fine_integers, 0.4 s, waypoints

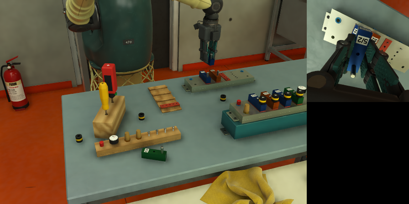R 551 278 140, -1 -1 -100, -12 99 -1, 21. Base. Camera 1681 -320 677, -82 25 -52, 30 95 -2
55090,27794,13963,1816,-31257,101,2149,0,0,0

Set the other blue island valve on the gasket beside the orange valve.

56185,35939,10921,-137,-31419,-82,0,0,1,-2
